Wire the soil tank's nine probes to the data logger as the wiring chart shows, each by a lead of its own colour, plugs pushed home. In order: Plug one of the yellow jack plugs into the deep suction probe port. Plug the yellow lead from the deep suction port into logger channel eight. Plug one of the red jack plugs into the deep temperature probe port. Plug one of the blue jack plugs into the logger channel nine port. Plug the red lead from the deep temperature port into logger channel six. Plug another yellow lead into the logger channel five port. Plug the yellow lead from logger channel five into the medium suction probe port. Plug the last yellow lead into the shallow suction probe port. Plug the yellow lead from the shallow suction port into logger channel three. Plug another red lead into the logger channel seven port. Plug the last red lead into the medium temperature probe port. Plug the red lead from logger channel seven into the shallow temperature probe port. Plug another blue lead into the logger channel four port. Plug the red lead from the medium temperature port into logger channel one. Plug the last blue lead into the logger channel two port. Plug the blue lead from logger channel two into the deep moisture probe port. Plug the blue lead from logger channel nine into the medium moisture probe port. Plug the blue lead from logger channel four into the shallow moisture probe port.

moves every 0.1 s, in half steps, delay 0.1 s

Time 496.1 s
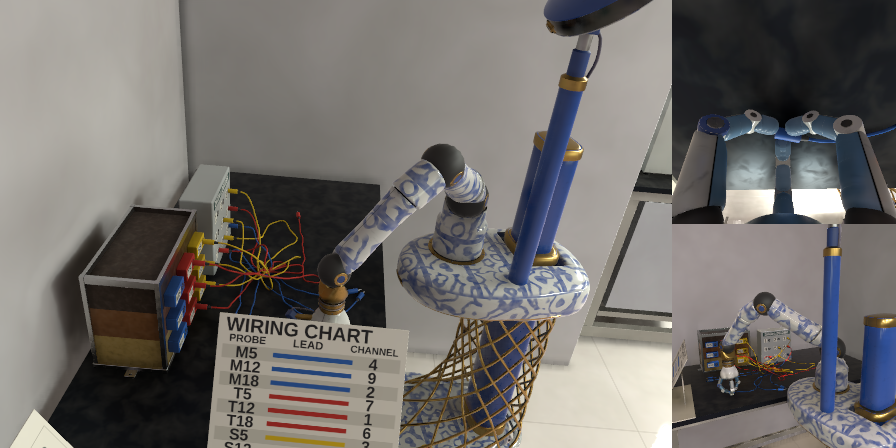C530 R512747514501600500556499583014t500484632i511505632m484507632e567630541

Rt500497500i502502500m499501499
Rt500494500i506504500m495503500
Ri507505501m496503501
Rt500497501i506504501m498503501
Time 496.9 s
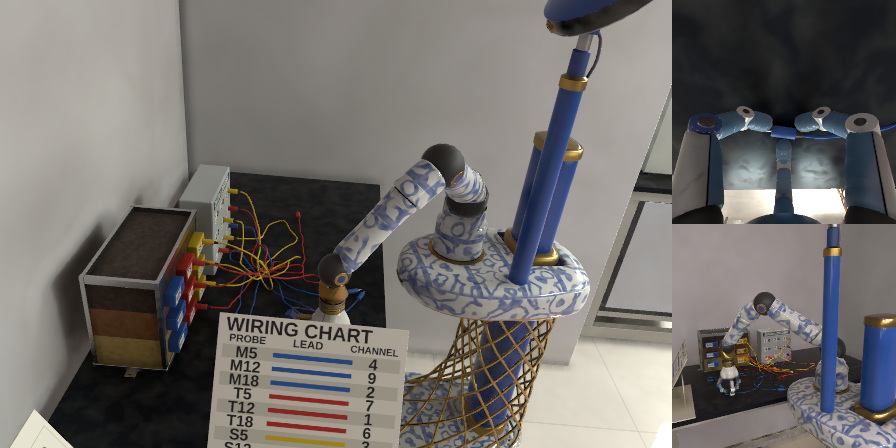C530 R512747514501600500556499583027t500478633i519511633m481511632e568628541

R498464502504476502500
R494482504508458504500m500500501
R492494504510448506500
R494494504510444508500
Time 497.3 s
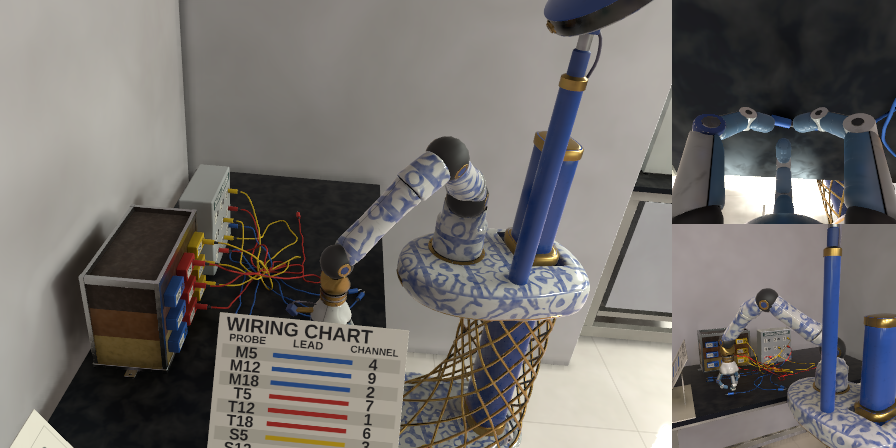C530 R511741514498600504536497593025t500480633i518510633m482510633e569626543

R494494506508442510500
R494496506506442510500
R494498506506444510500
R494496506506444512500
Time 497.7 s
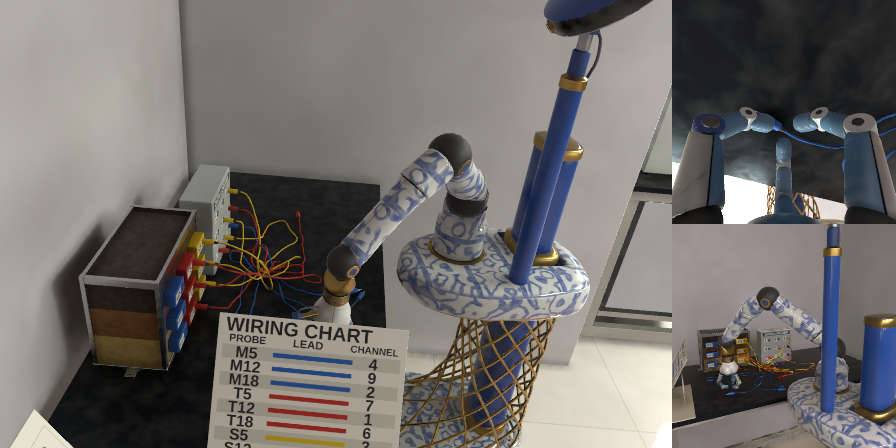C530 R510740515490599506499494600025t500480633i518510633m482510633e570624544

R496496506504442512500
R494496508502442512500
R494496508500442512500
R494496506500442512500
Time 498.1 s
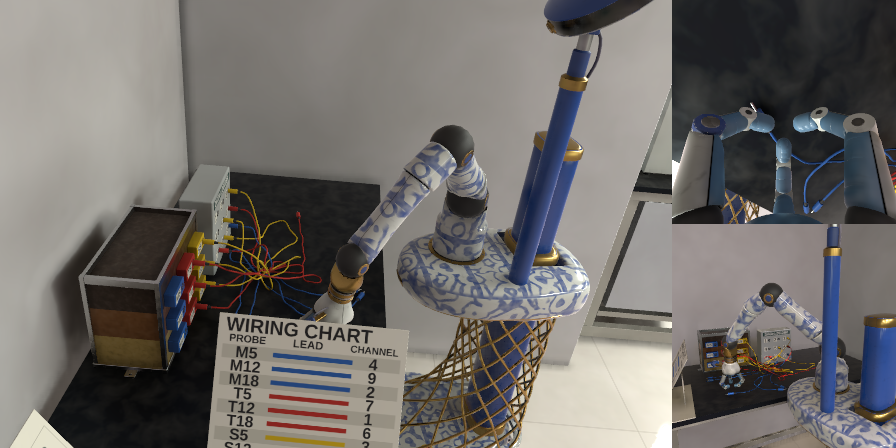C530 R508739517479598502459489590025t500480633i518510633m482510633e571620547

R494496508498444512500
R494496508498444510500
R494498508496442510500
R492498508494442510500
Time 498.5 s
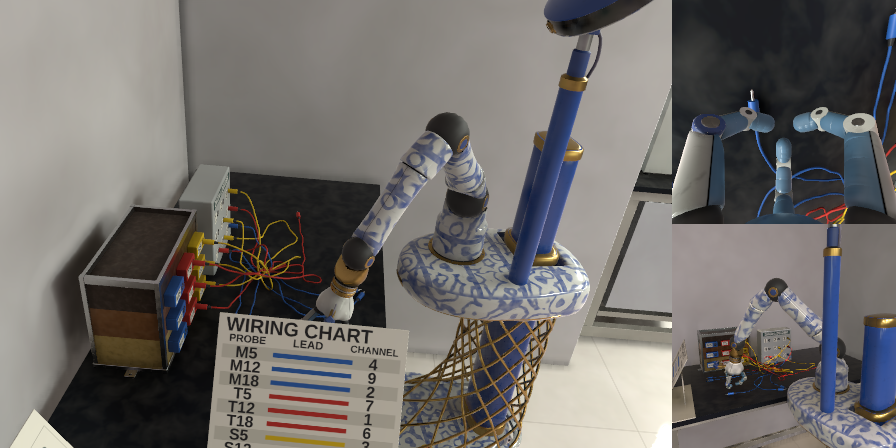C530 R507738518472595489423484561025t500480633i518510633m482510633e567615557

R492496510494444508500
R492498512494442508500
R492500510492442506500
R492500510490442504500
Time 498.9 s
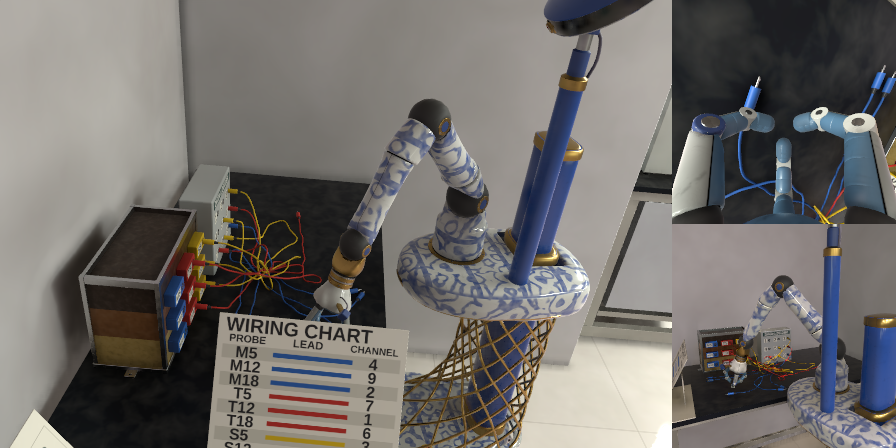C530 R505738519472593475407480530025t500480633i518510633m482510633e559613567

R492500510490442504500
R492500510490442504500
R492500508488446502500
R490500508490452498500e431560612
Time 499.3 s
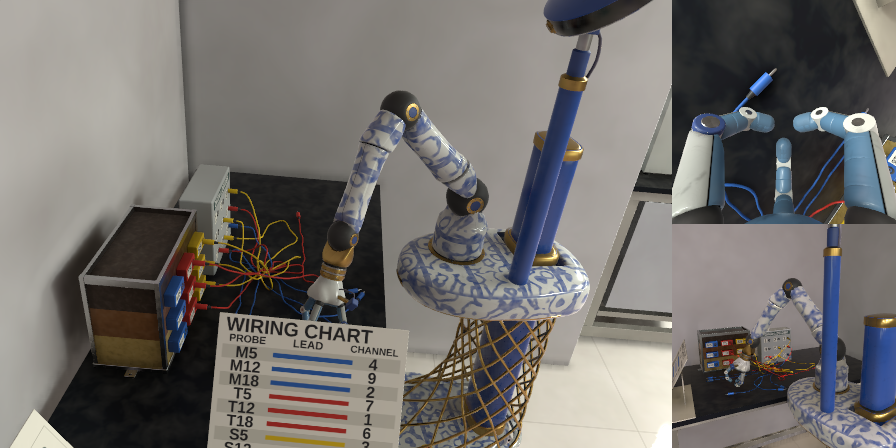C530 R504737520484589457404476485025t500480633i518510633m482510633e541619593

R492500506492464498500
R494500504494476498500
R498502502496486498500
hold
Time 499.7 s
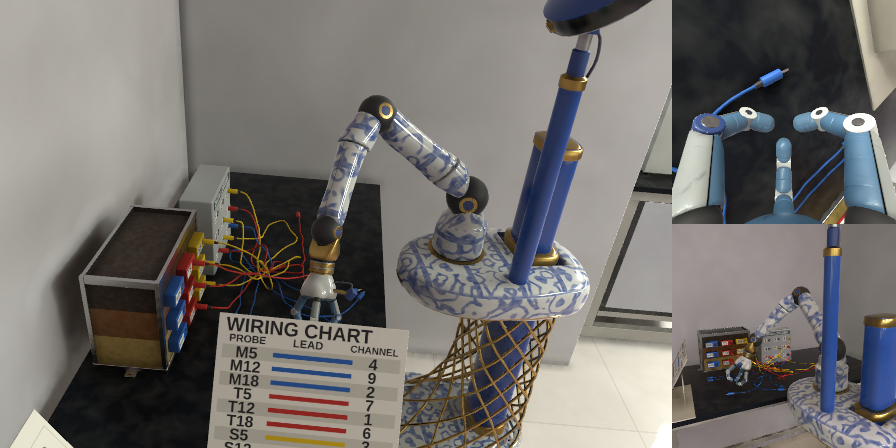C530 R503736521494587450410474465025t500480633i518510633m482510633e534626605

hold
hold
hold
R514506490500506500500
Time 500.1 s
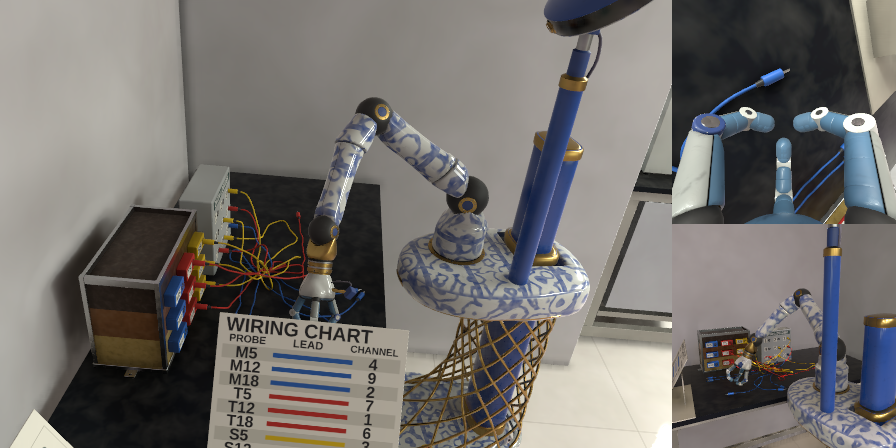C530 R503736521496586449411474463025t500480633i518510633m482510633e533628606

R530512478498512500500
R542516468498516500500
R544518468498518500500
R538522472498516500500
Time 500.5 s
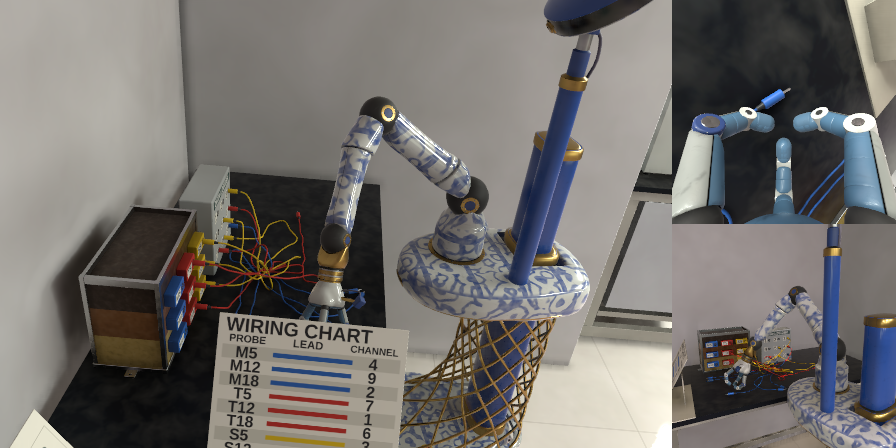C530 R509739516492586449408474472025t500480633i518510633m482510633e535625599

R528524478500510500500
R514524490500506500500
R506524496t500503500i497499500m503499500
R502516500t500505500i495498500m505498500
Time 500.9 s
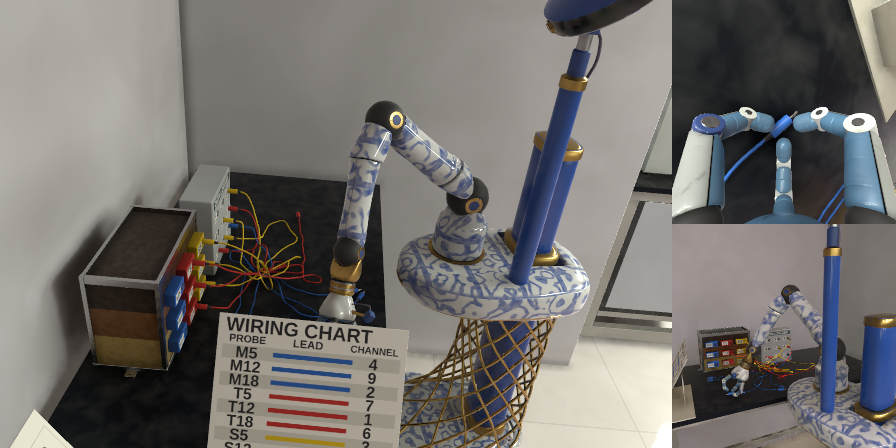C530 R514746512488586449406475479024t500480633i517510633m483510633e538624586

R500508500t500505500m505497500
R498506500t500504500i495497500m504497500
R498508500t500499500i499499499m501499499
Rt500500498i496498497m503498497
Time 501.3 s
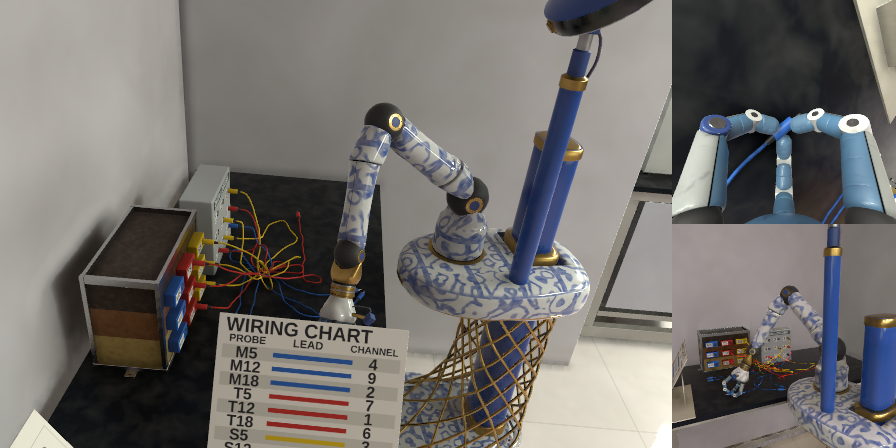C530 R514746512488585449406474479015t500485633i515508633m487508633e538624586

Rt500501498i495498497m504498496
Rm503498498
Rt500501500i496499499
Ri498499500
hold
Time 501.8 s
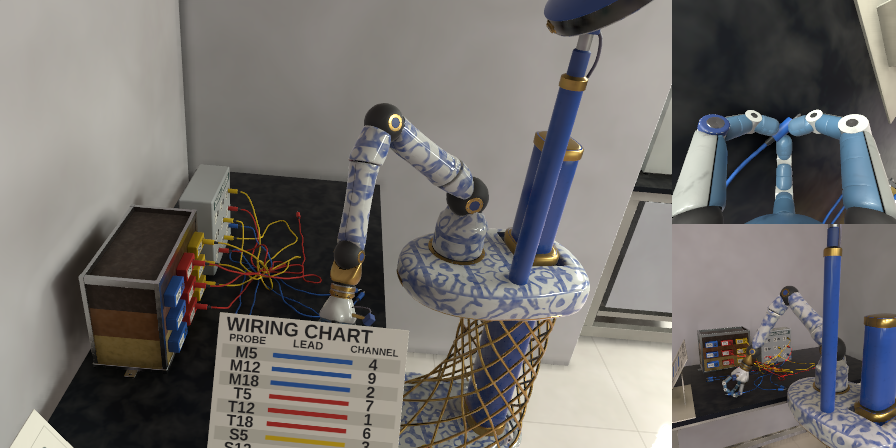C530 R514746512488585449406475479013t500485631i512507630m488507632e537624585

R498502502
R498482504500502502500
R496458506500508502500
R494438512500524502500i498499500
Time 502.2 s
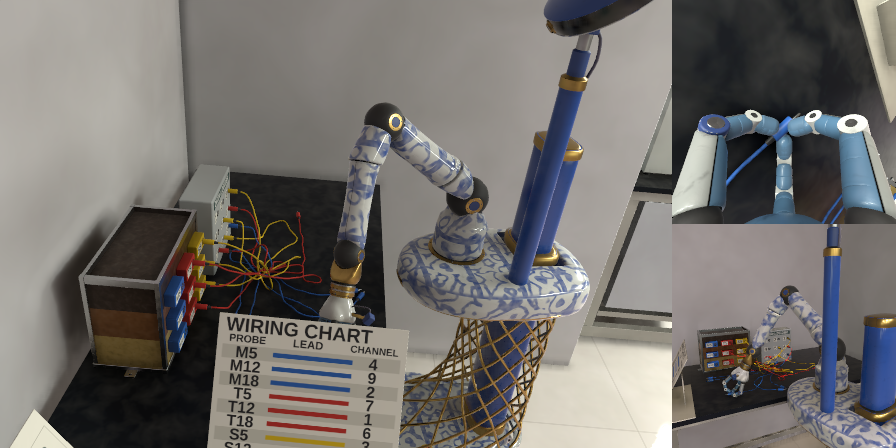C530 R513744513487585450405474480012t500485631i512506630m488507632e540621586

R488430520500540500500m501498500
R484428526500548500500m501498499
R480430534500550500500t500502500m502497499
R474432544500552500500t500503499i499499500m503497498
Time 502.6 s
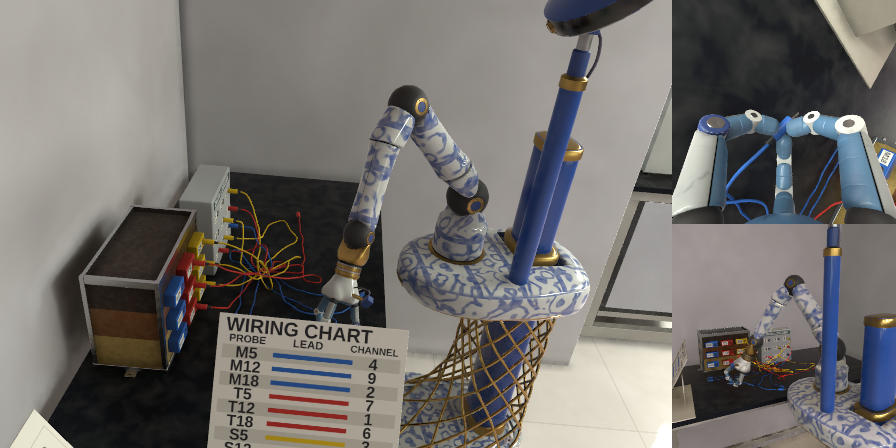C530 R510730518473586456404474508011t500485632i510506630m488507632e557607583

R468436556500552502500
R462442572500550502500i498499499
R458446582500548502500t500503498m503496497
R456450590500548500500
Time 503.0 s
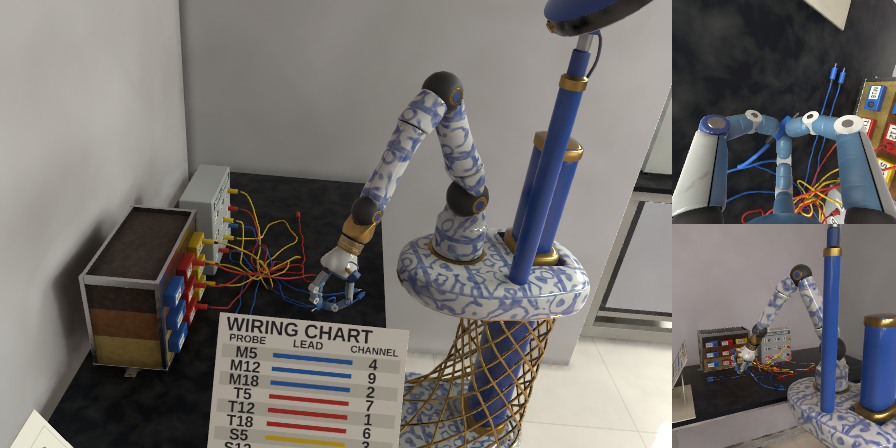C530 R504718529460585466412474538010t500485632i510505630m488507632e570601583

R456456590500546500500
R454458590500546502500
R452458592500546502500
R450458592502546502500
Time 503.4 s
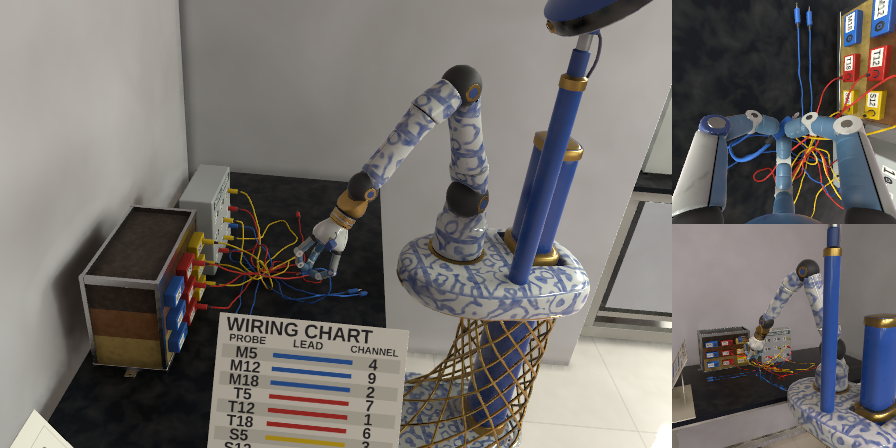C530 R495708548451585481430474566010t500485632i509505629m488507632e580598584

R447462594502544504500
R441472594502536506500t500504498i500499501m503496498
R434486594502528508500
R424500592502520512500
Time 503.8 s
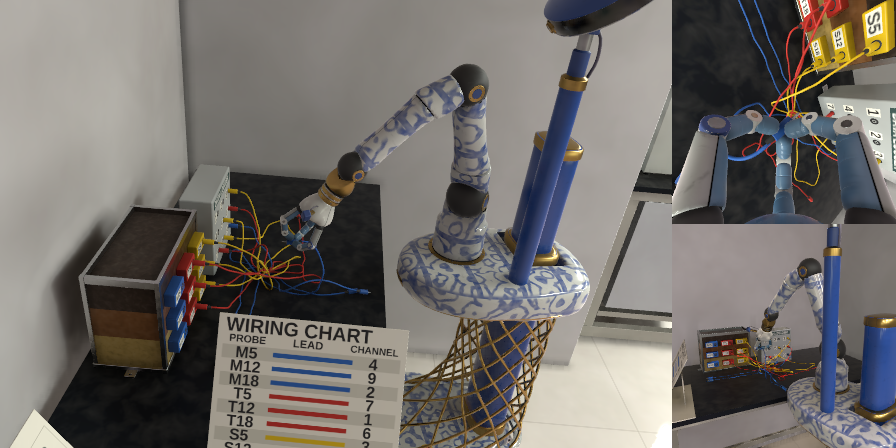C530 R484700568445583496453473584010t500485632i509505630m488507632e582597584

R418512588504510516500
R414522588504504516500
R414528586502502516500
R416534580502500516500
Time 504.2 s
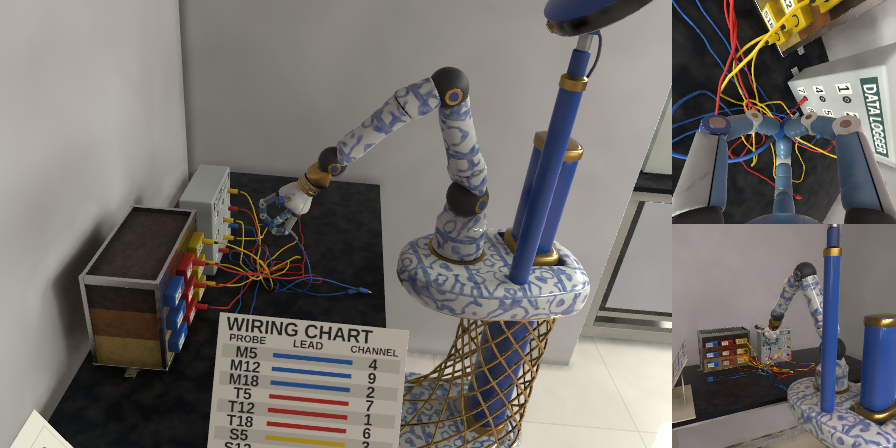C530 R465703590437577503465468588010t500486632i509504630m487507633e566602589

R424540568502500516500
R436552546500500512500
R450562526
R464558510
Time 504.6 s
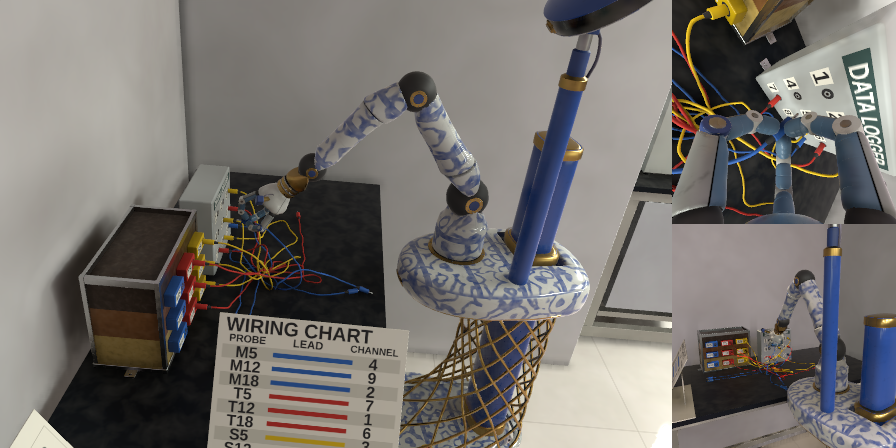C530 R452710602431572504469465588009t500486632i509504630m487507633e554608596

R478546502
R490526498
R496510498t500502498i501501500
Rt500502499i502501501m503497498
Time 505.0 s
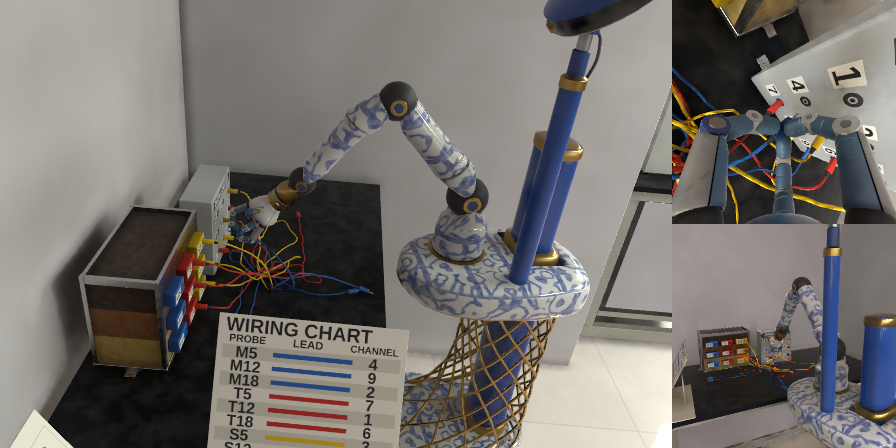C530 R446720604430571504469465588010t500486632i509504630m487507633e545614598

Rt500503499i499501501m505498498
Ri499500501m504498498
Ri499500500
hold
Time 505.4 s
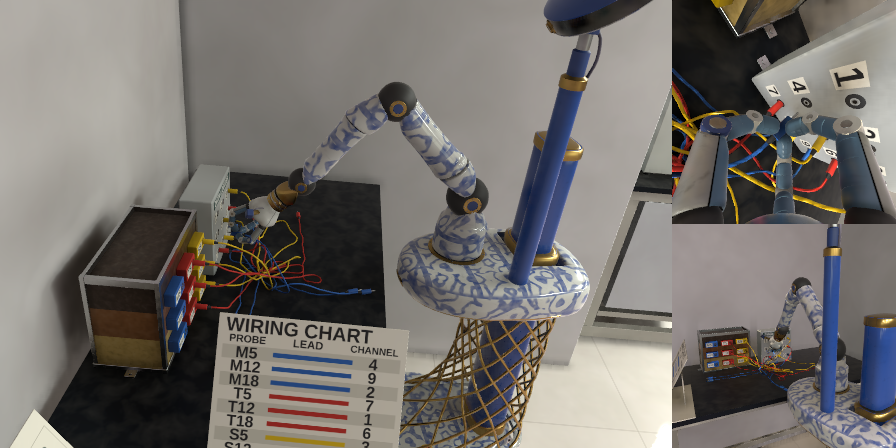C530 R446720604430571504469465588010t500486633i509505631m488508633e545615598

hold
Ri499499499m504497497
hold
hold
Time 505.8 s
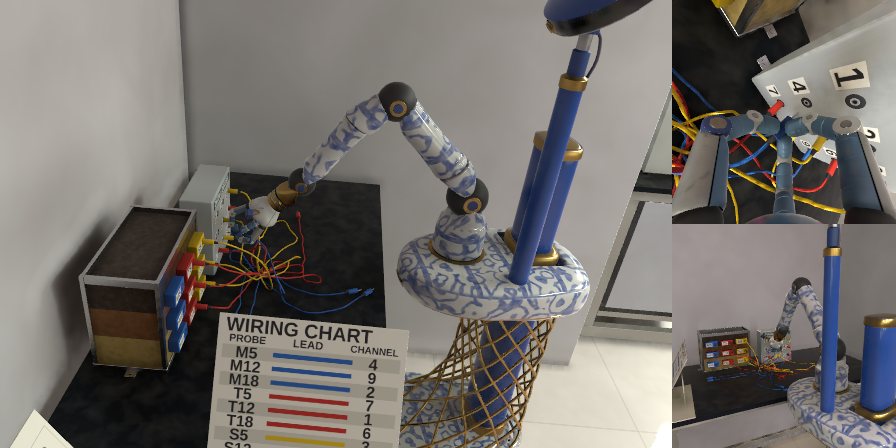C530 R446720604430571504469465588009t500486633i509505631m488508633e545615598

hold
hold
R484500502
R470500504
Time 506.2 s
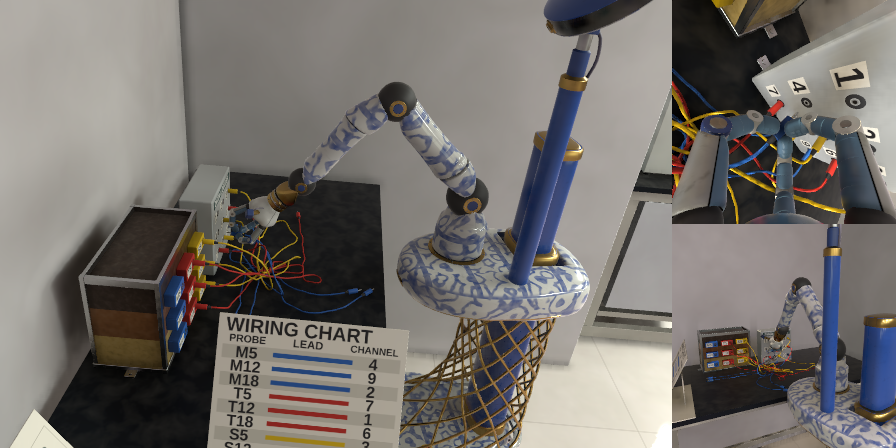C530 R446720604430571504469465588009t500486633i509505630m488508633e545615598

R470504506
R480508508
R488508508500498500500
R492508506
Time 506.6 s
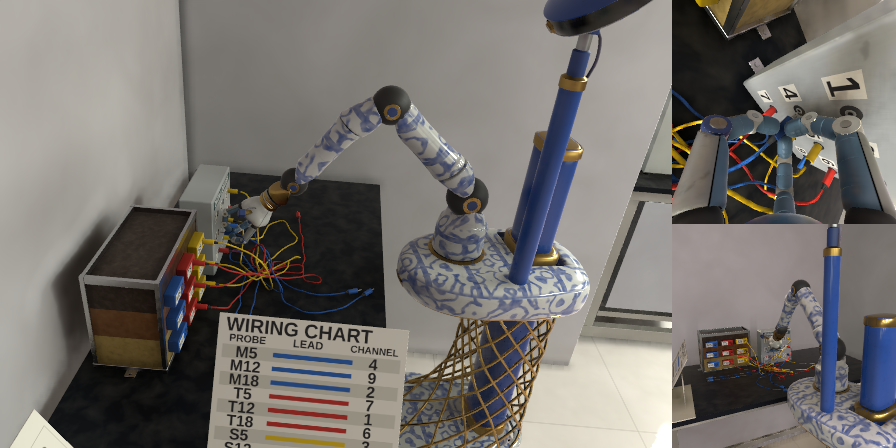C530 R440722605430571504469465588009t500486633i509505630m488508633e541618600

R494502502
R494496500
R496496498
R496496500t500504498m505496497
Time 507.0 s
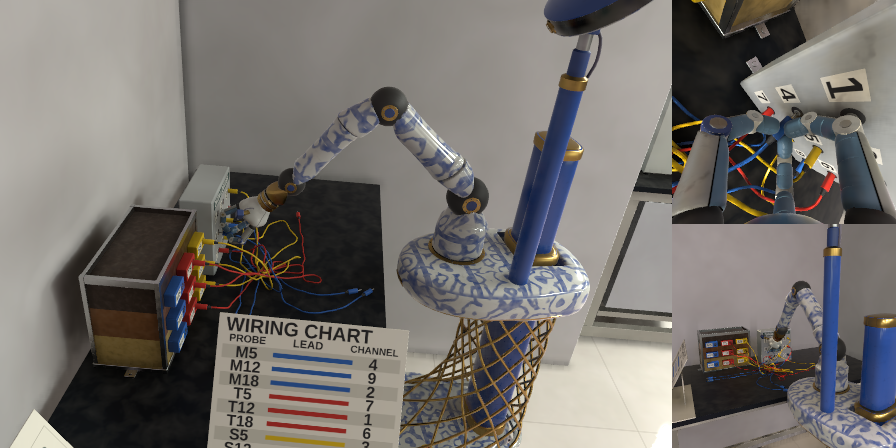C530 R439722605430572503468465588009t500486633i508504630m488508633e541619600

Ri499500501
R498498500t500504497i499500500m505496496
hold
Ri499500500
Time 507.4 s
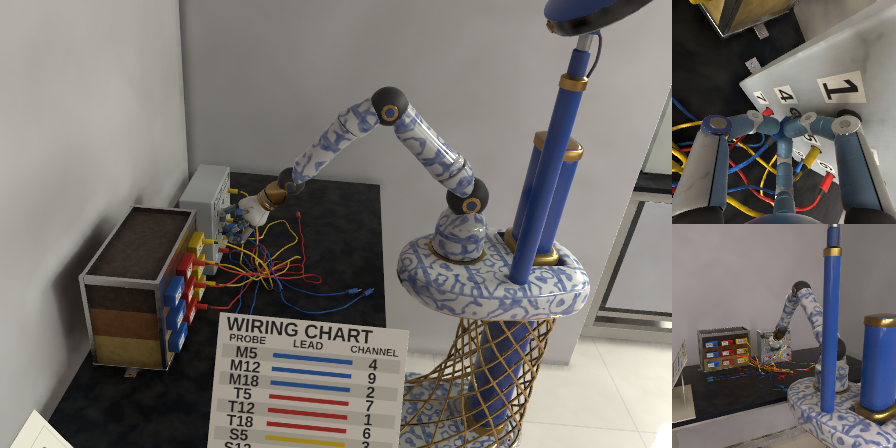C530 R439722605430571503468465588009t500486633i508504630m488508633e541618600

Rt500505497i498500500m506495496
R498498500500500504500t500508495i495497497m510493493
R496498498500500508500t500510493i492496494m513491490e500502488
R494496498500500510500e498502486
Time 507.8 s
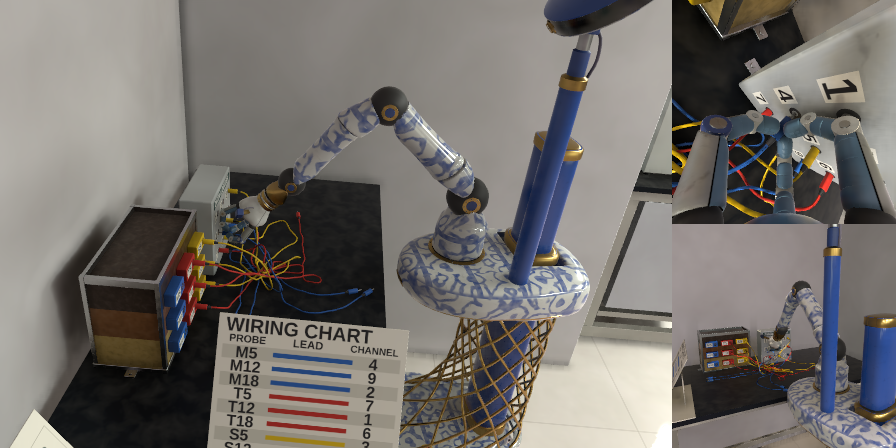C530 R439721605429570503469464588008t500486633i507504629m489508633e541618600

R494496498500500512500t500511493i495497497e498502490
R494496498500500512500i498499501m513490489
R494496498500500512500
R492496500500500512500i500500503m513489489
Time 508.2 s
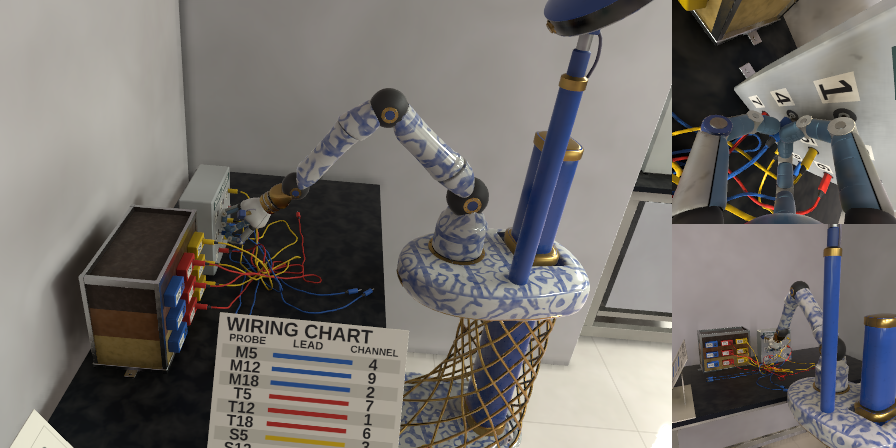C530 R438721605424564503472462588005t500486633i503502626m489508633e541619598

R494498500500500510500t500510492m512489489
R496496500500500508500t500509493i502500504m511490490
Ri503501504m510490490
Rt500509493
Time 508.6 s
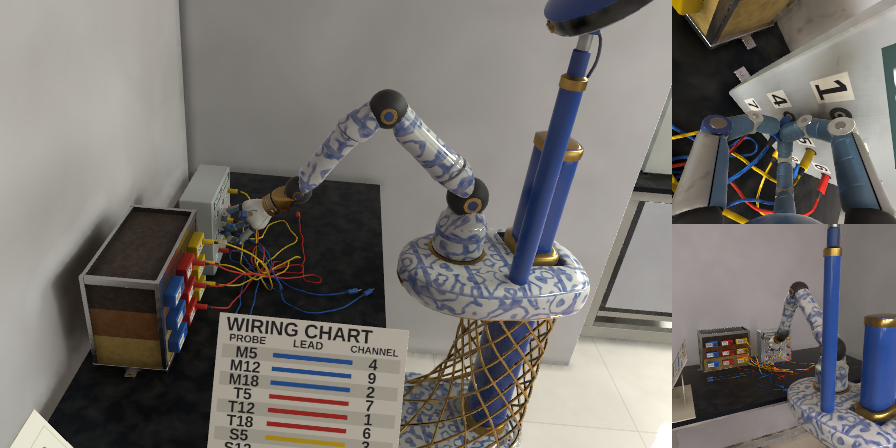C530 R438720605420560504474460588006t500486633i504502628m489508634e540619597

Rm509490491
Ri500500501
Rt500507495i499500500m508492493
R498498500t500502499m503497498
R500500500t500499500i501500500m499500500
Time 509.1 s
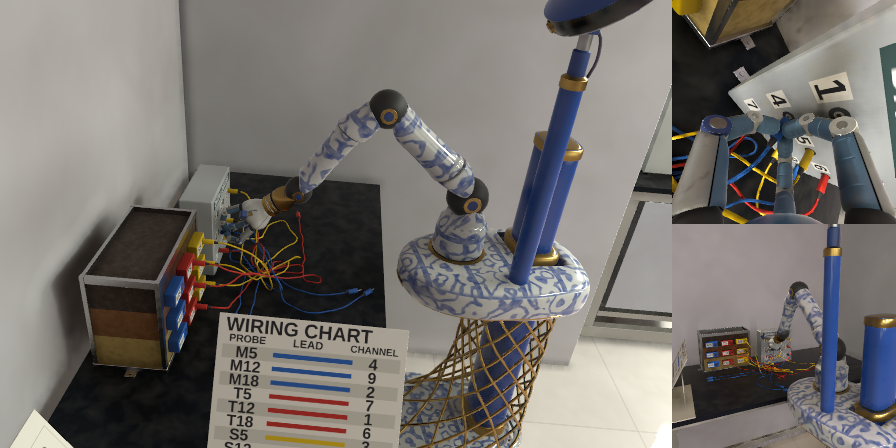C530 R438720605420560504474460588007t500486633i506503630m489508633e540619597

R502502500500500506500i501501500m499501500
R502504500500500512500t500498500i503501500m498501500
R502506498502500516500t500497500i503502500m498502500
R502506498502500516500t500495500i506504501m496502500
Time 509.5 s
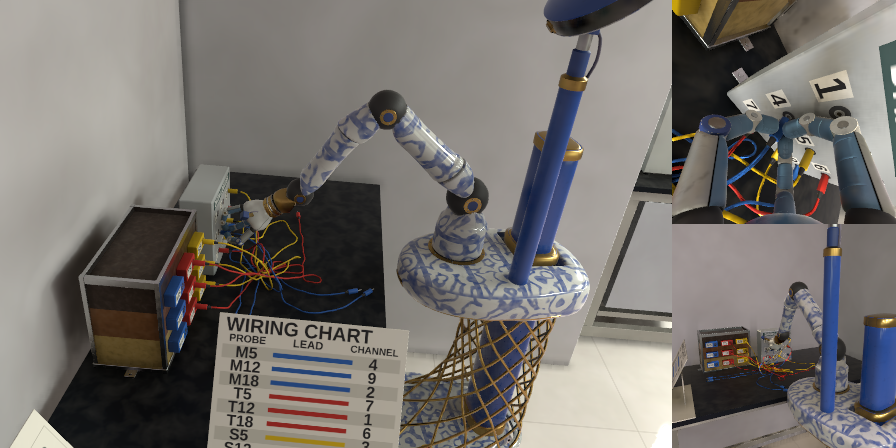C530 R438720605417555504477458588011t500484633i508504630m487509634e539621596

R502506500500500516500i507504501
R502506500500498518500t500499499i506504501m498500499
R502506500500498518500i504502501m499499499
R502504498500500518500i502501501
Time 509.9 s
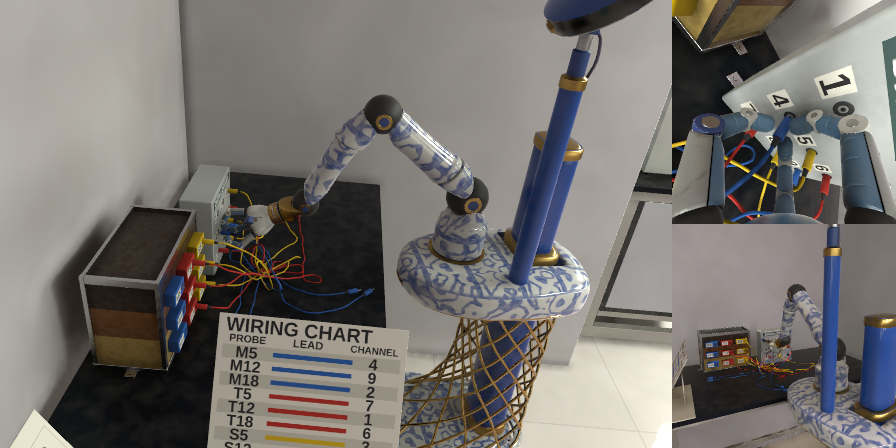C530 R438721605411546504481455587020t500480633i514508631m484510633e537623596

R502506500500500516500t500501500
R502504500500500514500
R502504500
R500500498500500504500
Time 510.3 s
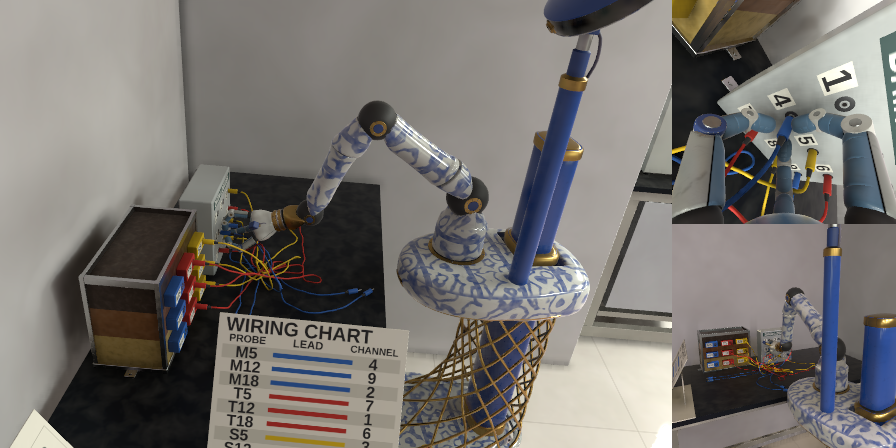C530 R438722605407535504486453587021t500481632i516509632m484509633e534627595

hold
R500500500t500503500i498499501m502499500
Rt500505500i496498501m504497500
Ri496498500
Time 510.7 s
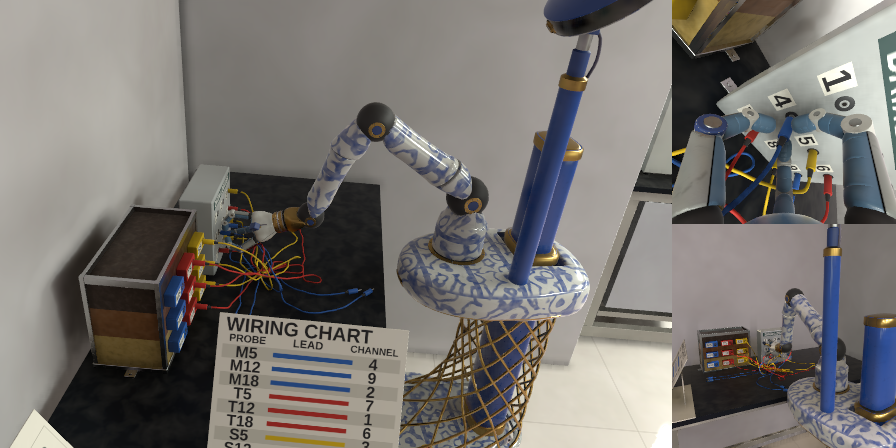C530 R438722605406534504487453587020t500482632i515509632m484509633e534627595

Rt500504500i495497500m504497500
Rt500504500i499500499m501500500
Rt500504500
Rt500503498i494497496m506497496
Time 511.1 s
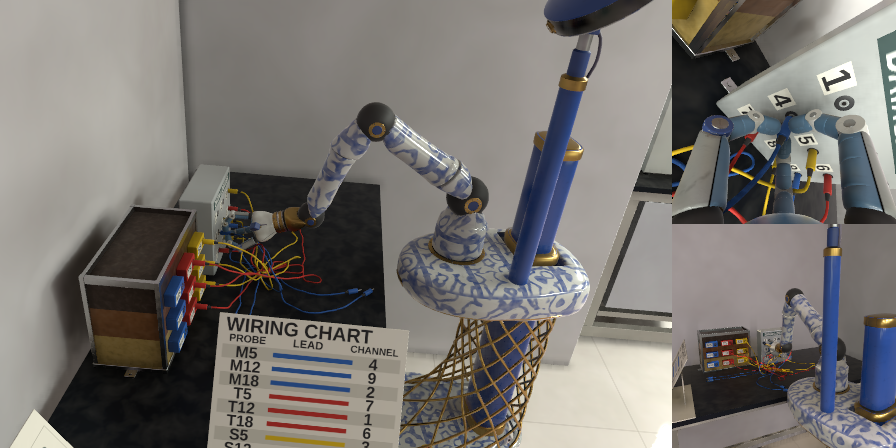C530 R439722605406534504487453587012t500488633i513507634m487507633e534627595

Rt500508493i485491489m515492489
Rt500510491i482489486m518490486
Rt500511492i481489485m518490486
R500502500t500512491i479488483m519489484
